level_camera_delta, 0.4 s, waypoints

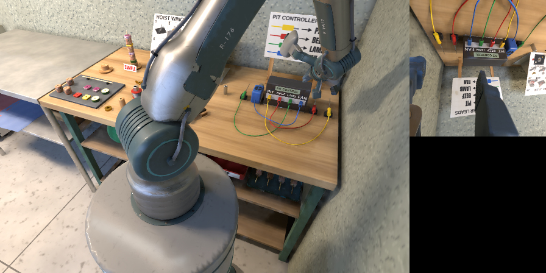R 359 437 763, 11 64 76, -88 -29 37, 90. Base. Camera 643, -1 68 73, 100 2 0

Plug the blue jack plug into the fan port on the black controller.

R500498499500500500500 B500500500
